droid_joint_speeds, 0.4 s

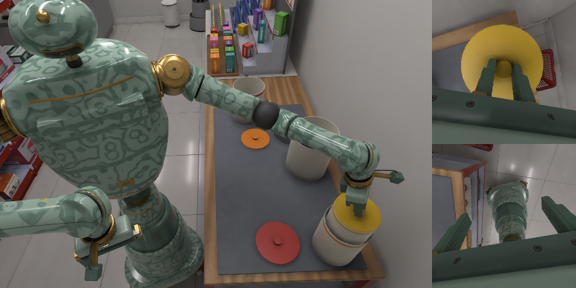R joints 104 19 -104 101 -108 94 -128, 409 -40 347, 0 0 -100, 0 -100 0, 110. L joints 51 51 -21 56 73 -101 54, 527 618 278, 25 21 -94, 61 -79 -1, 26. Torso joints 489. Base. Camera 735 101 982, -64 25 -72, 39 92 -4

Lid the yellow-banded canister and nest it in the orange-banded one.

[0.00, 0.00, 0.00, 0.00, 0.00, 0.00, 0.00, 0.00, -0.15, -0.15, -0.05, -0.32, -0.25, 0.56, -0.29, 0.99, 0.000, 0.000, 0.000, 0.000]
